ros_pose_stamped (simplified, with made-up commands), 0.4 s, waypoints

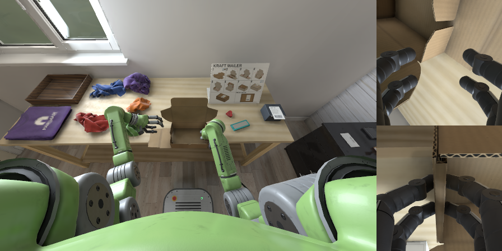R 481 -127 855, 34 0 -94, -1 100 0, 2, tips 18 -8 145, 18 10 146, -18 9 145, -18 -9 145. L 517 187 920, 17 -66 -73, -19 71 -68, 52, tips 19 34 147, 18 -35 147, -18 -35 147, -18 34 147. Base. Head 0 58. Camera 101 0 1596, 53 0 -85, -1 -100 0
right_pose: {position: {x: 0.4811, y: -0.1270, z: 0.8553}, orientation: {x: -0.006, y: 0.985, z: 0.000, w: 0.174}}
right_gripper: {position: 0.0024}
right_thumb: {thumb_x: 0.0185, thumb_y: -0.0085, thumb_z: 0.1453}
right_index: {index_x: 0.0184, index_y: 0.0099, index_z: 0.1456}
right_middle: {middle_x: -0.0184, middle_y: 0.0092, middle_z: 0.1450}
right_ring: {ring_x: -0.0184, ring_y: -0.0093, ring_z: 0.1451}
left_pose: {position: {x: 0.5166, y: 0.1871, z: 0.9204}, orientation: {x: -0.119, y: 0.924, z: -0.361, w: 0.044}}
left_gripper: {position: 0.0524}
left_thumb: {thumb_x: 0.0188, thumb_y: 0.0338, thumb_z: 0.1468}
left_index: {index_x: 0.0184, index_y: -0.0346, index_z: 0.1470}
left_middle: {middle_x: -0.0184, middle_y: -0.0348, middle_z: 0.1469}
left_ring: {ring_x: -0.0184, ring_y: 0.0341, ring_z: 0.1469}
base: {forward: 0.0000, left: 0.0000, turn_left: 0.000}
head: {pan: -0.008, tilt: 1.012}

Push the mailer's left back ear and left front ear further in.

right_pose: {position: {x: 0.4797, y: -0.1272, z: 0.8509}, orientation: {x: -0.008, y: 0.985, z: -0.001, w: 0.173}}
right_gripper: {position: 0.0000}
right_thumb: {thumb_x: 0.0184, thumb_y: 0.0217, thumb_z: 0.1260}
right_index: {index_x: 0.0184, index_y: -0.0325, index_z: 0.1145}
right_middle: {middle_x: -0.0184, middle_y: -0.0317, middle_z: 0.1136}
right_ring: {ring_x: -0.0184, ring_y: 0.0317, ring_z: 0.1153}
left_pose: {position: {x: 0.4559, y: 0.2349, z: 0.8893}, orientation: {x: -0.109, y: 0.914, z: -0.388, w: 0.044}}
left_gripper: {position: 0.0301}
left_thumb: {thumb_x: 0.0188, thumb_y: 0.0225, thumb_z: 0.1451}
left_index: {index_x: 0.0184, index_y: -0.0199, index_z: 0.1447}
left_middle: {middle_x: -0.0184, middle_y: -0.0201, middle_z: 0.1446}
left_ring: {ring_x: -0.0184, ring_y: 0.0199, ring_z: 0.1446}
base: {forward: -0.0001, left: -0.0001, turn_left: 0.000}
